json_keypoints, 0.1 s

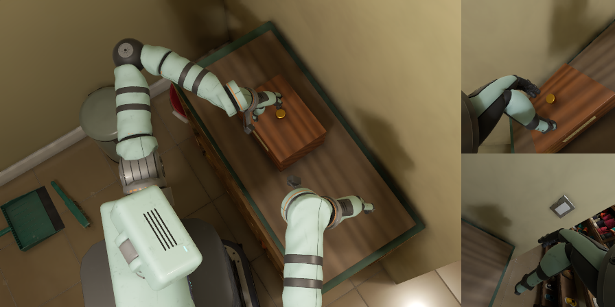R 475 -2 470, 0 0 -100, 100 0 0, 81, tips 13 -10 103, 18 89 104, 3 90 105. L 400 373 218, -2 -4 -100, -94 -34 3, 60, tips 13 -3 104, 17 -75 105, 3 -76 105. Base. Camera 273 -203 1615, 0 33 -95, 97 -24 -8
{"right": {"points": [474.9, -1.8, 590.0, 424.9, -1.5, 469.8, 525.5, -1.9, 470.1], "thumb": [12.6, -10.3, 103.3], "index": [17.8, 89.0, 104.3], "middle": [3.4, 89.6, 105.3]}, "left": {"points": [402.3, 378.3, 337.7, 362.6, 359.7, 219.1, 437.7, 386.9, 216.6], "thumb": [12.6, -2.9, 104.3], "index": [17.4, -75.0, 105.2], "middle": [3.4, -75.9, 105.4]}, "base": [0.0, 0.0, 0.000]}

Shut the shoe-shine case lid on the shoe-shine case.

{"done": true}
